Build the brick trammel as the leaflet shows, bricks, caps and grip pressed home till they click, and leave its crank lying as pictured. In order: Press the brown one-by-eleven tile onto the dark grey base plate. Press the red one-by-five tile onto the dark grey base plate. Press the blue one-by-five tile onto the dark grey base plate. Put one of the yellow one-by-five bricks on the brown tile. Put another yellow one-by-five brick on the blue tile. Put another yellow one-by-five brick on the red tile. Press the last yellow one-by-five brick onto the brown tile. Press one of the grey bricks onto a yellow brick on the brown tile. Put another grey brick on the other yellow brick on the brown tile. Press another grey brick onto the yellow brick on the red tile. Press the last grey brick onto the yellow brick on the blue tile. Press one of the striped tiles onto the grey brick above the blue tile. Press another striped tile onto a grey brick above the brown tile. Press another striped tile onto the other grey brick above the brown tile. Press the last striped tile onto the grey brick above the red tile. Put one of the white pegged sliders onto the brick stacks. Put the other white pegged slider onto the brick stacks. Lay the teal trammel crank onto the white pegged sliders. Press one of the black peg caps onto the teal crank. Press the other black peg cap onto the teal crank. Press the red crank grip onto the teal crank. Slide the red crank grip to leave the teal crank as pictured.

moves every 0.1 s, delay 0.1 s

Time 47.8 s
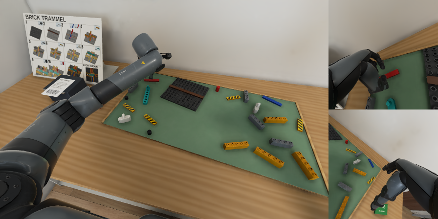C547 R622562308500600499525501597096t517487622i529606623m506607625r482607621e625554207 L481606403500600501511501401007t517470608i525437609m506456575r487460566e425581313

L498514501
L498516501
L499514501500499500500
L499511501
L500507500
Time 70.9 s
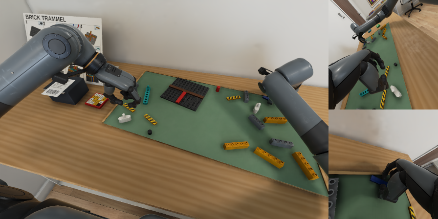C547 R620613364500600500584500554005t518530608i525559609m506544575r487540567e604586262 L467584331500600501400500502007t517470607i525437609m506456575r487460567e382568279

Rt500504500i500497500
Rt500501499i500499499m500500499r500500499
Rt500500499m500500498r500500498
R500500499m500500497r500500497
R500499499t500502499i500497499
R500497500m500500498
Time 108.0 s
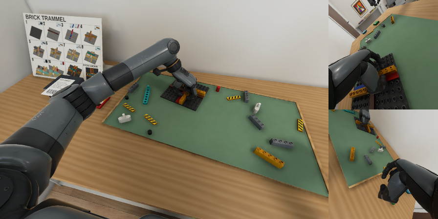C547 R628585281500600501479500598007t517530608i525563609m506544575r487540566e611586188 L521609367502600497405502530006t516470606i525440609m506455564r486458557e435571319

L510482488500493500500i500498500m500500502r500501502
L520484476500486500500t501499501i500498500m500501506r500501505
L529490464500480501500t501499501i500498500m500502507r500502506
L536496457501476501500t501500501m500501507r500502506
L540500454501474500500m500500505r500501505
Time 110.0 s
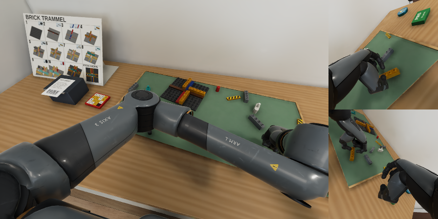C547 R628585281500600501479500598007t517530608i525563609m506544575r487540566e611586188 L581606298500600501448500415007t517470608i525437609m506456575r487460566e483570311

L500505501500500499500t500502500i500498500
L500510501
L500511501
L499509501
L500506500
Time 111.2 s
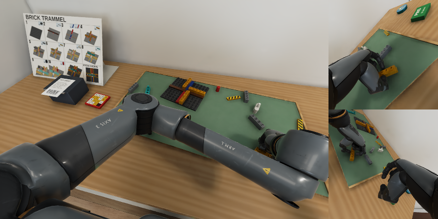C547 R628585281500600501479499598007t517530608i525563609m506544575r487540566e611586188 L581611299501600501448501415009t517472607i526436609m506456575r487460566e482572310

Lt500498500i500505500
Lt500502499i500502499
Lt500499499i500503498m500500497r500500497
hold
L500498500t501496499i500503499m500500497r500500497
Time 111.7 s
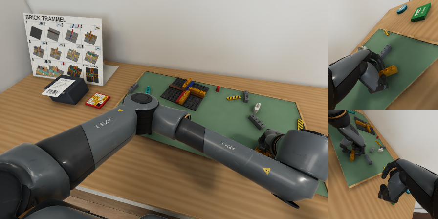C547 R628585281500600501479499598007t517530608i525563609m506544575r487540566e611586188 L581611299501600501448501415005t517470607i525441608m506456574r487460565e482572310

L500493500m500500497r500500497
L500486499t501496499i500503499m500500497r500500497
L497480502i500504499m500500497e498485506
L492476508500499500500m500500497r500500497e494475511
L483479519500498500500i500504498m500500497r500499498e483481514
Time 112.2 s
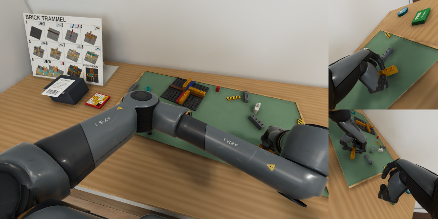C547 R628585281500600501479499598007t517530608i525563609m506544575r487540566e611586188 L580605299501600501448501415004t517469607i525441609m506456569r487460561e482569311

L471488533500497500500e468494516
L462495543500497500500m500500497r500499499e457500517
L459499546500497500500
L459499546500497500500
L459500546500497501500
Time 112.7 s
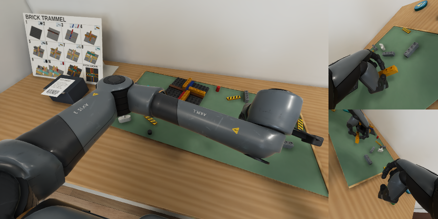C547 R628585281500600501479499598007t517530608i525563609m506544575r487540566e611586188 L564599317501600501452501412004t517469608i525442609m506456565r487459559e464564320

L459500546500496501500
L459500547500496500500
L459500547500497500500
L458500547500497501500
L459500546500496500500
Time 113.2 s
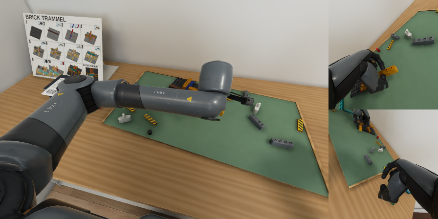C547 R628585281500600501479499598007t517530608i525563609m506544575r487540566e611586188 L541599343501600501458501409004t517469608i525442609m506456565r487458559e439565321

L459500546500496500500
L459500547500496500500
L459500547500497500500
L462503542500497500500
L467506536501497500500
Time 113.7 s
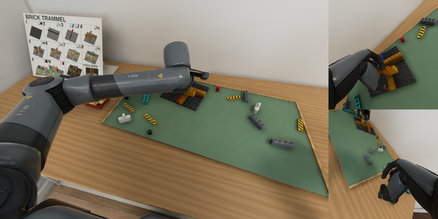C547 R628585281500600501479499598007t517530608i525563609m506544575r487540566e611586188 L516599372500600500464500407004t517469608i525442609m506456565r487458559e421564317

L478511525501498500500
L491516511e496502498
L499515502
L501507499
hold
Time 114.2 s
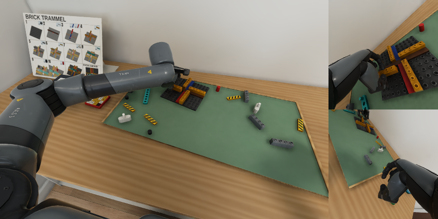C547 R628584281500600501479500598007t517530608i525563609m506544575r487540566e611586188 L508605381500600501467501406004t517469608i525442609m506456565r487458559e418565315

hold
hold
L502503504499499500500
L504505507
L504505505
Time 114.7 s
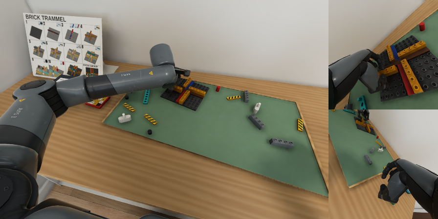C547 R628584281500600501479499598007t517530608i525563609m506544575r487540566e611586189 L509607382500600500467500405004t517469608i525442609m506456565r487458559e419565316

L502503502
L500502501
L501501500
L502501500
L502501500
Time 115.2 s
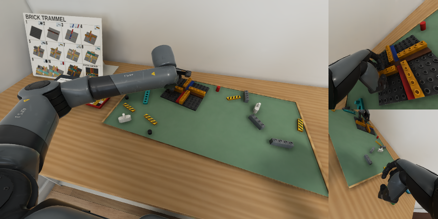C547 R628584281500600501479499598007t517530608i525563609m506544575r487540566e611586189 L510608383501600500467500405004t517469608i525442609m506456565r487458559e421566316

hold
L501501500500500499500
hold
hold
L500501500500499500500
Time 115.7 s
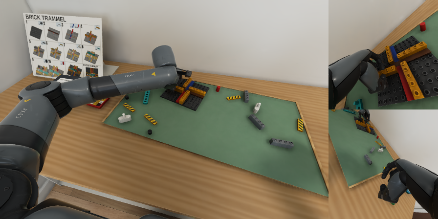C547 R628584281500600501479499598007t517530608i525563609m506544575r487540566e611586189 L510608383501600500467501405003t517469607i525442609m506456565r487458559e421566316

L500501501500498500500
hold
hold
hold
Lt501491496i499508496m500500501
L500501500t502485493i499513492
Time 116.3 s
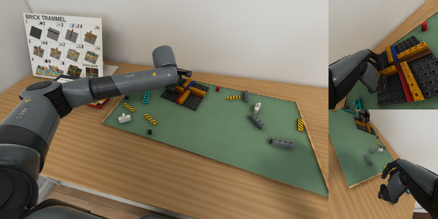C547 R628584281500600501479499598007t517530608i525563609m506544575r487540566e611586189 L510609383501600500469501405003t517469607i525442609m506456565r487458559e421567316

L500504500t503481491i499517490r500499499
L499508500i499517489m500499499
L498513500
L497517500m500499498r500499499
L497514501i499518489
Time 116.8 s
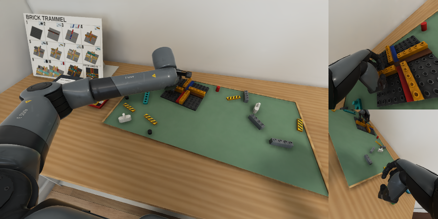C547 R628584281500600501479499598007t517530608i525563609m506544575r487540566e611586189 L510610383502600501469502405003t516467607i525442609m506455565r487458558e421568317

hold
hold
hold
L497515501
L497519501
L496519501
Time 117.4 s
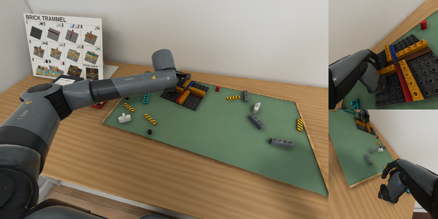C547 R628584281500600501479499598007t517530608i525563609m506544575r487540566e611586189 L510611384502600502469502405003t515468606i525442608m506455564r486457557e421568316

L496519501
hold
hold
L498508500t502490497i499509496
L499500500t500500501i500501500
L500498500t500501500i500499500
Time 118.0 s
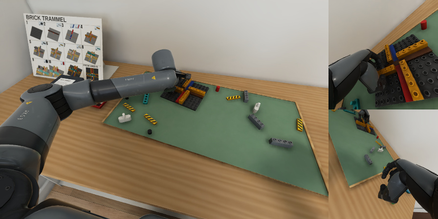C547 R628584281500600501479499598007t517530608i525563609m506544575r487540566e611586189 L510611383502600501469502405003t515468607i525442608m506455564r486457557e421568316

L500497500t500502500i500498500
L500490500t500502499
L499482500500501500500
L495481500500506501500i500498500m500500501r500500501
L489484500501512503500t501499501m500501505r500501504e488485498
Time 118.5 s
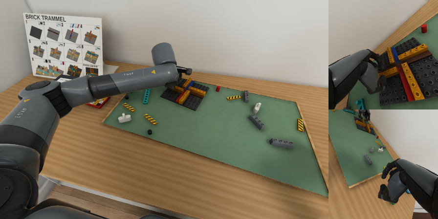C547 R628584281500600501479499598007t517530608i525563609m506544575r487540566e611586189 L510605383501600500467501406007t515471606i525440608m506455564r486457557e421566316

L480488502503518504500t502499501i500498500m500502507r500503507
L474493502504523504500i500498500m500501507r500502507
L471497502504525504500m500500506r500502505
L470499502504526504500m500500504r500500503
L469500502505526504500m500500503
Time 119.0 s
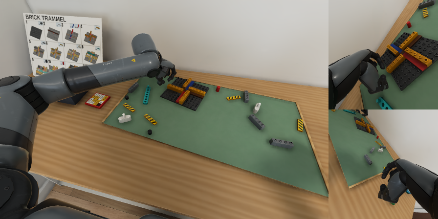C547 R628584281500600501479499598007t517530608i525563609m506544575r487540566e611586188 L497601384495600508433503426007t517470607i525437608m506456572r487460565e410560312

L470500502506526504500r500500501
L470500502506526503500
L469501502505526502500
L469501503506526501500
L469500503506527501500
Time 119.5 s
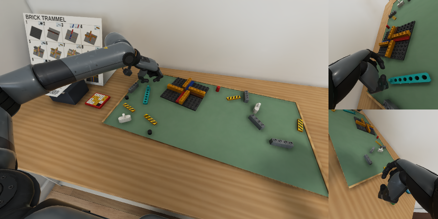C547 R628584281500600501479499598007t517530608i525563609m506544575r487540566e611586188 L480601386497598521406504467007t517470607i525437608m506456574r487460566e399555304

L469501502506526501500
L470502502506526499500
L471504502506525499500e498502498
L475506502505522499500
L483506502504517499500
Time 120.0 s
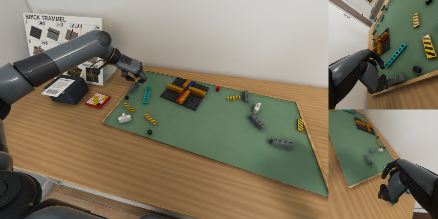C547 R628584281500600501479499598007t517530608i525563609m506544575r487540566e611586188 L464602387510594532401506514007t517470607i525437608m506456574r487460566e395556301

L490507501503511499500
L496505500501505499500
L499502499500502500500
hold
hold
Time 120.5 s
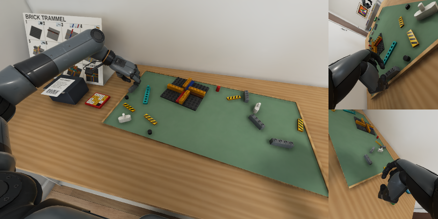C547 R628584281500600501479499598007t517530608i525563609m506544575r487540566e611586188 L460604387516593533405507529007t517470607i525437608m506456574r487460566e396558301

L499504499499494500500t500502500i500498500
L498507498499490500500
L499508497500492501500
L500507498
L500506500
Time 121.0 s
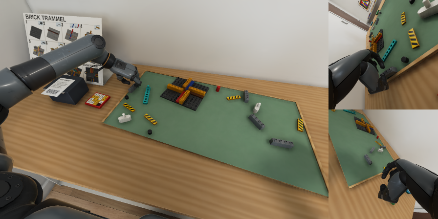C547 R628584281500600501479499598007t517530608i525563609m506544575r487540566e611586189 L460607387512593534402506519010t517472607i526435609m506456574r487460566e394558299

L500506501
L500505500
hold
L500501500
hold
hold
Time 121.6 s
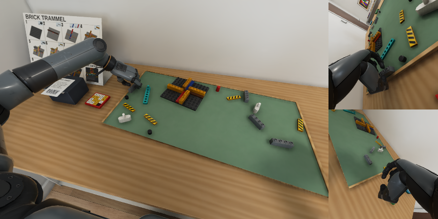C547 R628584281500600501479499598007t517530608i525563609m506544575r487540566e611586189 L460609387512593534402506519010t517472607i526435609m506456574r487460566e393559299

hold
Lt501498500i500502500
Lt500496500i499504500
hold
Li500504500
Li499505500
Lt500499500
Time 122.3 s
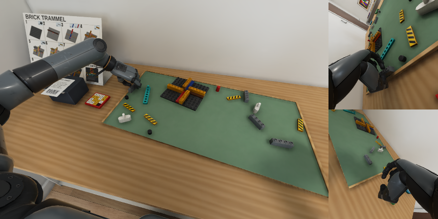C547 R628584281500600501479499598007t517530608i525563609m506544575r487540566e611586188 L460609387512593534402506519004t517468607i525439609m506456574r487460566e394559299

Lt500498500i500502500
Lt501500500
Lt501498499i500503498m500500498r500500498
Lm500500497r500500497
Lt501497499i500504498
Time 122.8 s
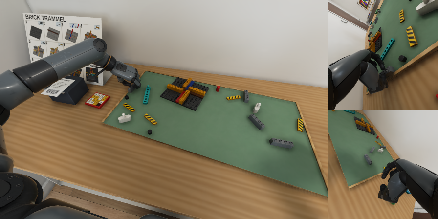C547 R628584281500600501479499598007t517530608i525563609m506544575r487540566e611586188 L460609387512593534402506519003t517468607i525442609m506456574r487460565e393559299

Lm500500497r500500497
L500499499m500500497r500500497
L500498499m500500497
L500496500
L500490500i500503499m500500497r500499498
L501483500500499500500
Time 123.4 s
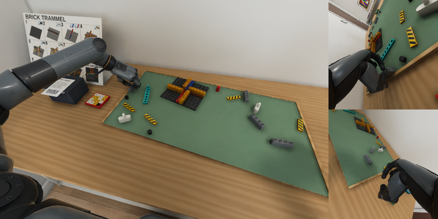C547 R628584281500600501479499598007t517530608i525563609m506544575r487540566e611586188 L460609387512593534402506519003t517468608i525442609m506456569r487460561e393558299

L506478498500495500500
L515478496500490500500
L531485491499482500500t500496498i500504498r500499499
L545493487499475499500e498486499
Re500499500 L551497486500473499500t500495498m500499499e503492504
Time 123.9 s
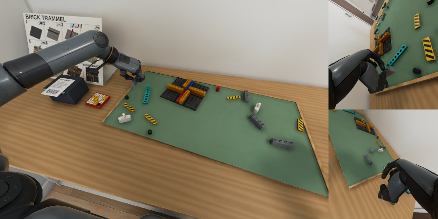C547 R628584281500600501479500598007t517530608i525563609m506544575r487540566e611586189 L467599385506594535400506502003t517468608i525442609m506456566r487458559e392554298

Re500499500 L553499485501473499500e511505511
L554500484501473499500e520519519
L557500484501471498500e531525526
L558499485502469498500
L560499485502469499500
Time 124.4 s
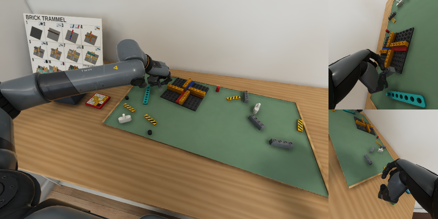C547 R628585281500600501479500598007t517530608i525563609m506544575r487540566e611586188 L496598377490594533412507453003t517468608i525442609m506455565r487458558e401558306

L559499485501469499500
L558500485501470499500
L552503486501472500500
L544506488501476500500
L528511491501485500500
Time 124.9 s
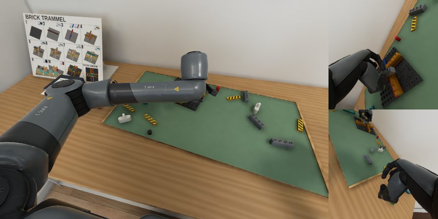C547 R628585281500600500479500598007t517530608i525563609m506544575r487540566e611586188 L526598368475594525452510413003t517468608i525442609m506455565r487458558e437568320

L511516496501494500500e516504499
L500513500
hold
hold
hold
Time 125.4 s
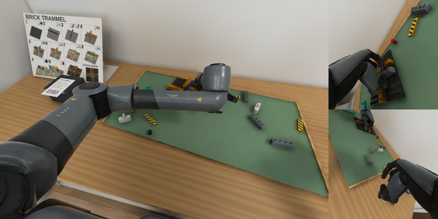C547 R628584281500600501479500598007t517530608i525563609m506544575r487540566e611586188 L534604366472593522465511407003t517468608i525442609m506455565r487458558e449570320

L499504504499499498500
L497507509498499496500
L497506507
L499504503500500499500
L501503501
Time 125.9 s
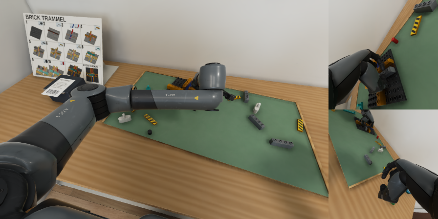C547 R628585281500600501479500598007t517530608i525563609m506544575r487540566e611586188 L533606369475595520466511407003t517468608i525442609m506455565r487458558e447572320

L500502500
L499501501
L499502502
hold
hold
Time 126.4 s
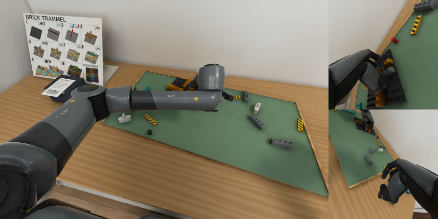C547 R628585281500600501479499598007t517530608i525563609m506544575r487540566e611586189 L533607369475595521466511407003t516468607i525442609m506455565r487458558e447572320

hold
L499501502499499500500
hold
L499501502500499500500
hold
hold
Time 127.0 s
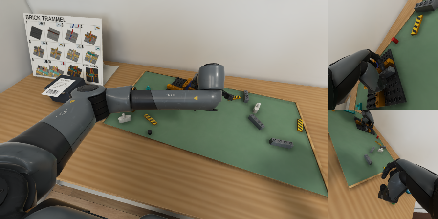C547 R628585281500600501479499598007t517530608i525563609m506544575r487540566e611586189 L533607370475595520467511406003t516468607i525442609m506455565r487458558e447572320

L500501501t501497499i500503499
L500500500t500499500i500501500
Lt500501500i500499500
L500499500499500499500t500502500i500498500
L499497501494501493500t500503500i500497500
L497495502489501487500i500495500m500501503r500501502
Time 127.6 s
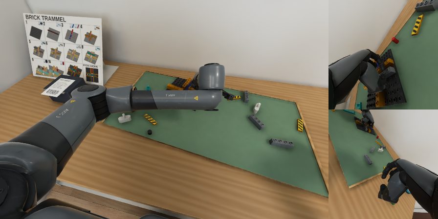C547 R628585281500600501479499598007t517530608i525563609m506544575r487540566e611586188 L533607369476595519467511406004t516469608i525442609m506455565r487458558e447572320

L496495502488501484500t501501500m500501505r500501505
L497496502488501484500m500501507r500501505
L498497501493501490500m500500506r500501505e488502498
Lm500500504r500501504
hold
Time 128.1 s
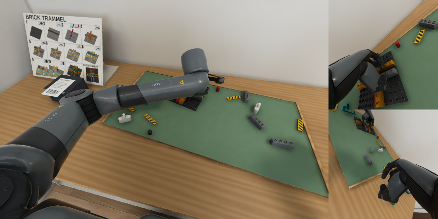C547 R628585281500600501479499598007t517530608i525563609m506544575r487540566e611586188 L532605370500600501467501406008t517471608i525437609m506457572r487459564e439575318

Lm500500501
L500500501t500497500i500503500m500500501
Lt500495500i499505500
hold
Li499505500
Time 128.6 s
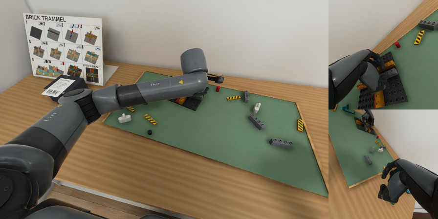C547 R628585281500600501479499598007t517530608i525563609m506544575r487540566e611586188 L532605370500600501467501406004t517469608i525439609m506456575r487460566e439575318

Lt500498500i499505500
Lt500498500i499505500
Lt500497500i499505500
Lt500496500i500504500
L500501500t500496500
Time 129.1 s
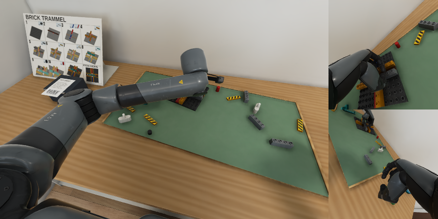C547 R628585281500600501479499598007t517530608i525563609m506544575r487540566e611586188 L532605370500600501467501406000t517465608i524447609m506456575r487460566e439575318

L499506500t500496500
L498512500499500500500t500496500
L498514500t501499499i500502499
L497518499t501494497i499507496m500500498r500500498
L498516500t502489494i499512493m500500497r500500497
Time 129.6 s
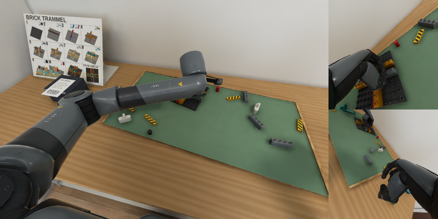C547 R628585281500600501479499598007t517530608i525563609m506544575r487540566e611586189 L532607370501600501467501406000t517460607i524449608m506456575r487460566e438576318

L498515500t502487493i499513492
Li499513493m500500497r500500497
Lt503488495m500500497r500500497
Lm500500497
Lm500500497r500500497
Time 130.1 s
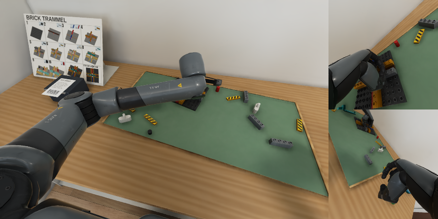C547 R628585281500600501479499598007t517530608i525563609m506544575r487540566e611586189 L532607371502600501467502406000t517459605i524451607m506456570r487460562e438577318

L498513499i499512493
L499504500t502493497i499506496m500501500r500499500
L501495500t501503501i500495501m500500504r500500504
L505489497500502501500t501511502i501487502m500500506r500501506
L511486492500505500500t501511502i501487502m500499506r500500506
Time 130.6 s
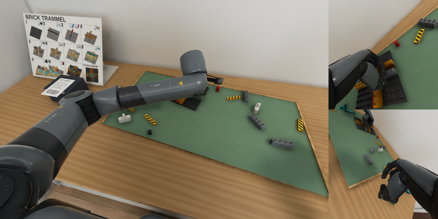C547 R628585281500600500479500598007t517530608i525563609m506544575r487540566e611586188 L533606370500600500467500406000t517460606i524448607m506457570r487460562e439576318

L523489484499510501500r500500504
L535492477499514501500e521492504
L543496471499516501500e526493503
L547499468499517501500e531495501
L549500466499518501500
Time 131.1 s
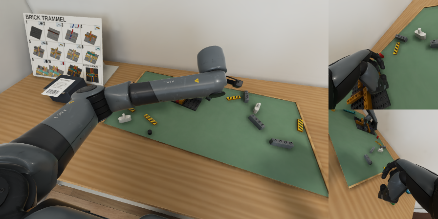C547 R628585281500600500479500598007t517530608i525563609m506544575r487540566e611586188 L553601356498600498443498418007t517470608i525437609m506456575r487460567e452572320

L548500466499519501500
L548500467499519501500
L548500467499518501500
L545501469499516501500
L538503473499514501500
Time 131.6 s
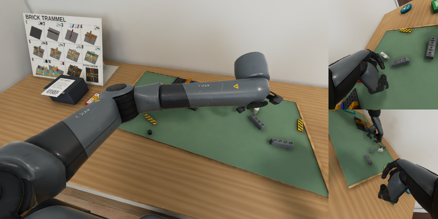C547 R628585281500600500479500598007t517530608i525563609m506544575r487540566e611586188 L577602340494600498420494440007t517470608i525437609m506456575r487460567e468569317

L524507483500510500500
L511510492500505500500
L503507498
L501502500500500499500
hold
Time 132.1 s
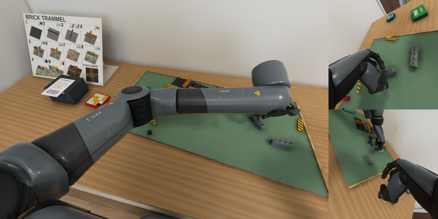C547 R628585281500600501479500598007t517530608i525563609m506544575r487540566e611586188 L586605333493600498413493450007t517470608i525437609m506456575r487460567e479568313

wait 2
L499500500
L500502501t500502500i500498500
L503507503500501500500e502497500
L504509503e502499499
L502508502
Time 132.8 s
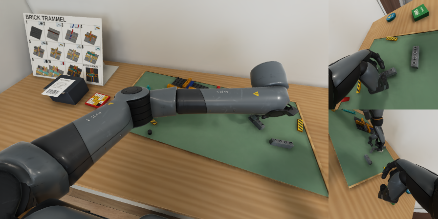C547 R628585281500600501479499598007t517530608i525563609m506544575r487540566e611586188 L587607334493600498413493451009t517472607i526435609m506456575r487460567e479568313

L500507500
L500505500
L500503500
hold
hold
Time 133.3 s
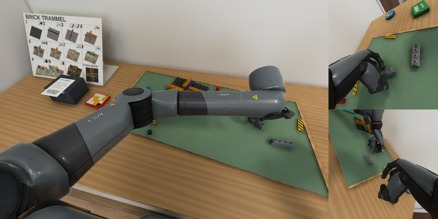C547 R628584281500600501479499598007t517530608i525563609m506544575r487540566e611586188 L587610334493600498413493451010t517472607i526435609m506456575r487460567e479569313

hold
Lt500495500i500505500
hold
Li500505500
Li500505500
Li500505500
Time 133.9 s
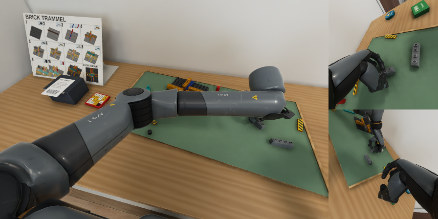C547 R628584281500600501479499598007t517530608i525563609m506544575r487540566e611586188 L587610334494600498413493451003t517467608i525440609m506456575r487460567e479569313

Lt500503500i500501500
Lt500500499i500502498m500500499r500500499
Lt501498498i500502497m500500497r500500497
Lt501496499i500505498
Lm500500497r500500497
L500498500t500496499m500500497r500500497
